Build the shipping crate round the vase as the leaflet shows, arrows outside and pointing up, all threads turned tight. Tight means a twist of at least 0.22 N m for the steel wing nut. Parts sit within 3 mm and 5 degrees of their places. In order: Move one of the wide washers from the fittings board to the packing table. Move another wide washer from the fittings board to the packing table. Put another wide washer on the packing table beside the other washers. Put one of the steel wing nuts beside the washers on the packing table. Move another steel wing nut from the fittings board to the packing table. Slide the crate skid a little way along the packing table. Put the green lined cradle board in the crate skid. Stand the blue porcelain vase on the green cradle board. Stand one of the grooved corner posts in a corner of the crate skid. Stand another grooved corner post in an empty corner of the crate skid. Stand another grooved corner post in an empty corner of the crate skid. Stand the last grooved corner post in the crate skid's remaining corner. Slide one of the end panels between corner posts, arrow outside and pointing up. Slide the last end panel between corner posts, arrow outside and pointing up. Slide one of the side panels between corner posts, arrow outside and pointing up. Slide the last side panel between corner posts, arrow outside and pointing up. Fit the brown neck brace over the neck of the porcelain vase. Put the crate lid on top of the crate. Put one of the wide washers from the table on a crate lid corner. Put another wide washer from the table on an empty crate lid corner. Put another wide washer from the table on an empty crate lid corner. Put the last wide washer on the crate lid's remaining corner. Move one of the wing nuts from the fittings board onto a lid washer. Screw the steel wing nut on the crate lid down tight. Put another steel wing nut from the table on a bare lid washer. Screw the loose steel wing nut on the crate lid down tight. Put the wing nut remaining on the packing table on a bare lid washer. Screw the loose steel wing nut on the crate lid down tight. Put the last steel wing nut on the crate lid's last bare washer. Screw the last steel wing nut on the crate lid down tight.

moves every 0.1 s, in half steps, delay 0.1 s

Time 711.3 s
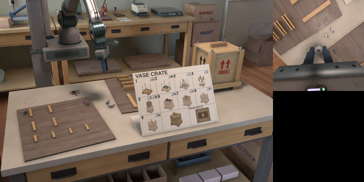C526 R464648621514599497481500402025e422530680

R587468554499498498500
R588466556
R589464557
R589466557
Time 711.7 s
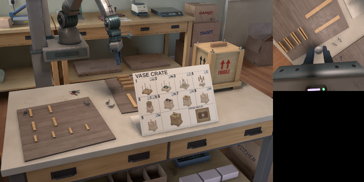C526 R483641632515599497482500402025e429528689

R588468556
R587468554
R587466554
R587466554
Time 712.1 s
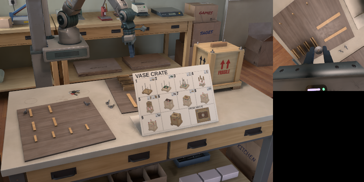C526 R499635642514599497482500402025e435528694

R587466554
R586468555
R586468557
R589466557
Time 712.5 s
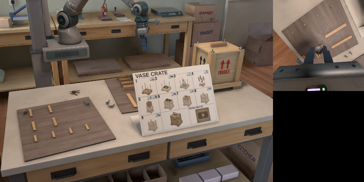C526 R517628654514599497482500402025e443531700

R591466557
R587468554
R576470548
R555478536
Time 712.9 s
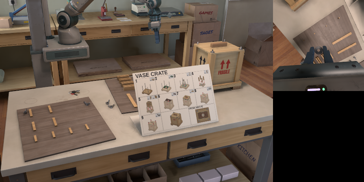C526 R538620667514599497482500402025e454540706

R534486521
R518494509
hold
hold
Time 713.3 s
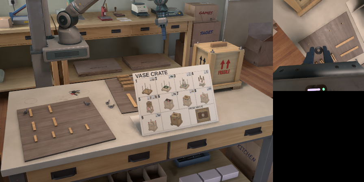C526 R545617671514599497482500402025e457543707

hold
B503500500
B512500500
B526500500
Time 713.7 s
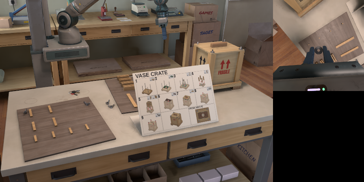C526 R546617671515599497482500402025e458542707

R504502503500502500500 B540500500
B551500500
B559500499
B563500499
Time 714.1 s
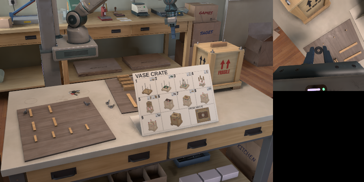C526 R562617677515599497481500402025e471542712

B564500499
B562500499
B557500499
B548500499
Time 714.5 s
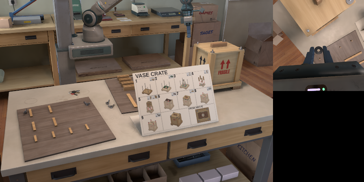C526 R590617686515599497481500402025e501542723

B537500500
B524500500
hold
hold
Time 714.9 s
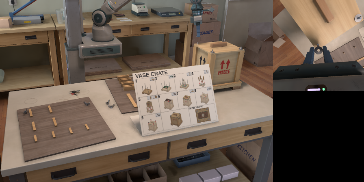C526 R601618690514599497481500402025e512542726

hold
hold
hold
hold
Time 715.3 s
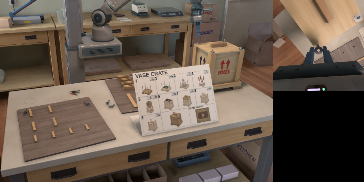C526 R600617689515599497481500402025e512542726

hold
R503512501
R504524503
R504536503
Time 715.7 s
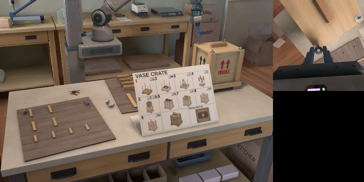C526 R600619690515599497481500402025e512543726

R504538500
R503532501
R503522501
R500514500
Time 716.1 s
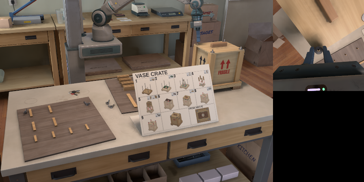C526 R601626690515599497481500402025e514545726

R498510501
hold
R500500500
hold
hold
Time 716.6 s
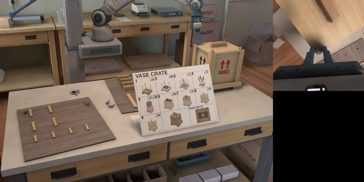C526 R601628690515599497481500402025e514546726

hold
hold
hold
R499500498
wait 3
R500502500
R500506500
R500510500
R500512500
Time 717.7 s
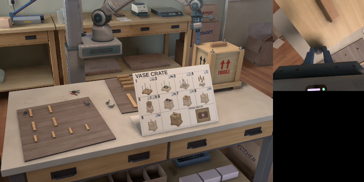C526 R601628690515599497481500402025e514546726

R500510500
R500508500500500500511
hold
hold
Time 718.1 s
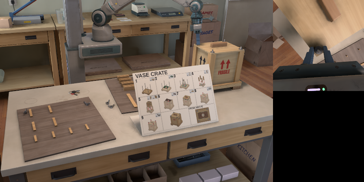C526 R601630690515599497481500402036e515546725

hold
R498500501
R498490501
R497478499
R488462494
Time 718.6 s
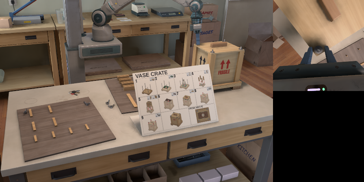C526 R601628690515599497481500402036e514546726

R475456485
R454472473501502502500
R434498463
R423516454501502502500
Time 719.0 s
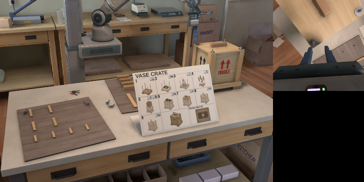C526 R594623686514599497480500402036e510541725

R415524452501502502497
R410530450
R407534449500502504500
R407534449
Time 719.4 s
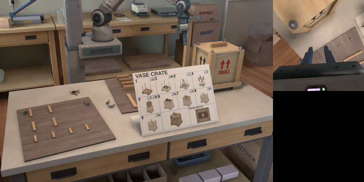C526 R576628676513599498479500402033e501533721

R410534450502502504500
R410534450502502504500
R411534447
R409534448499502503500
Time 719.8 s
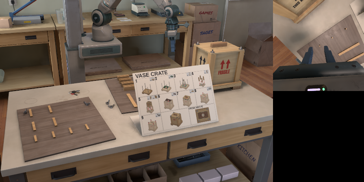C526 R556635665511599498478500402033e494530716

R406534447499504503500
R407534449502504504500
R409536448502502504500
R409536448
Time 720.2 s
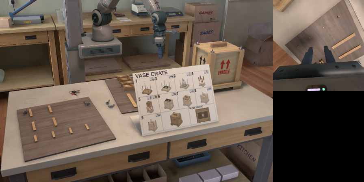C526 R535644653509600498476500403033e486529707

R407534449499502503500
R407534449500504504500
R410534450
R412534449501502502500
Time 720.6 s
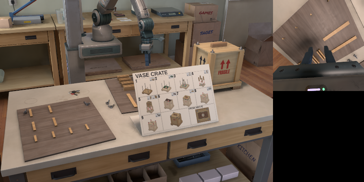C526 R517650644507600498474500403033e481530701

R409534448501502502500
R407534449
R409536448500502504500
R409534448
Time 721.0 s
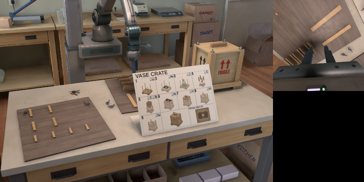C526 R498657633506600499473500404033e474534692

R410534450501502502500
R410534450501504502500
R409534448
R409534448500502504500
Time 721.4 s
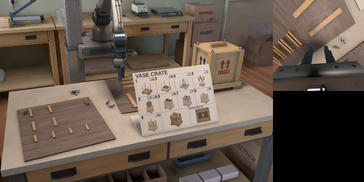C526 R477666621504600499471500404033e463542680

R407534449
R409534448499502503500
R409534448499502503500
R410532450502502504500
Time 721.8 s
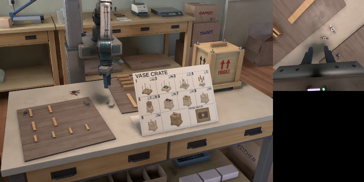C526 R457673610502600499470500405033e454550672

R411532451502502504500
R413532451499502503500
R419530454499502503500
R440522466
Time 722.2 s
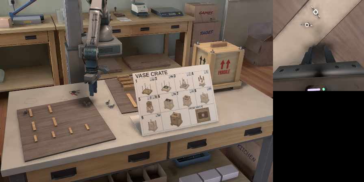C526 R441679601500600500469500405033e446558666

R464514480
R484506490
hold
hold
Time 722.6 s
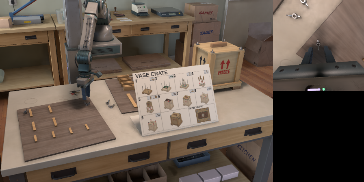C526 R434682597500600500468500405033e441564663

R503498501500502500500
hold
R500500500
R500502500
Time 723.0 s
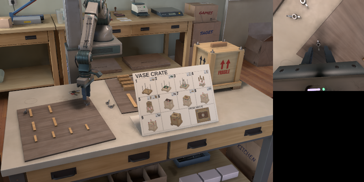C526 R434682597500600500468500405033e441564663

R500510500500498500500
R500520500
R500534500500496500500
R500542500
